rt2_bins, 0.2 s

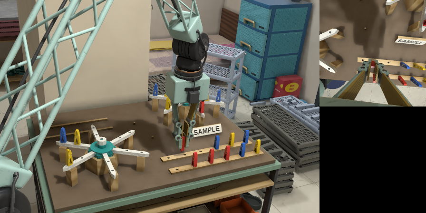R 419 -607 854, 1 0 -100, -4 -100 0, 11. Base. Camera -568 -77 1538, 82 -36 -45, -39 -92 5

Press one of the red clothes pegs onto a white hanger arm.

0 128 158 144 128 129 105 254 128 128 128
